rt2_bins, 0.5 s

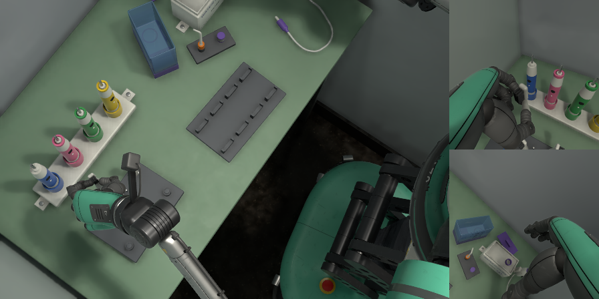R 574 -223 354, 0 0 -100, 100 0 0, 96, tips 15 -12 123, 21 106 124, 4 106 125, -13 107 122, -28 104 102. L 645 225 178, 33 -45 -83, -81 -59 0, 2, tips 18 -33 107, 19 -56 109, 7 -44 64, -10 -41 57, -21 -40 52. Base. Camera 344 348 1309, 9 -24 -97, -91 -42 2

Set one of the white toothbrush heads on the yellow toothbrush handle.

0 128 128 128 128 128 128 0 128 128 128 128 128 128 128 128 128 128 128 128 128 128 128 161 46 163 127 129 167 254 128 128 128 128 128 128 128 128 128 128 127 127 127 127 127 128 128 128
